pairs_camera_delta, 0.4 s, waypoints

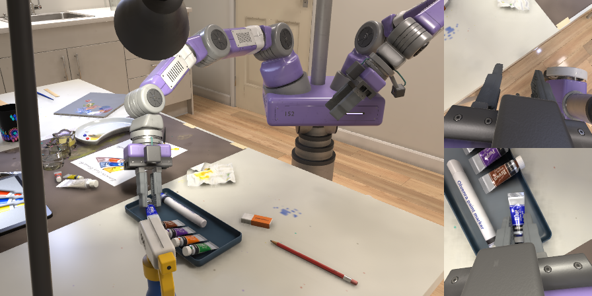R -154 115 872, 9 98 -19, -89 -1 -46, 18. L 272 -94 987, -65 68 34, 4 -41 91, 45. Camera 489, -2 -91 -41

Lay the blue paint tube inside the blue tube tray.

R: position x=+0 y=-1 z=+0 rotation rx=+0.3 ry=+0.3 rz=-0.6 grip=+15 | L: position x=+0 y=+0 z=+0 rotation rx=-0.1 ry=-0.1 rz=+0.0
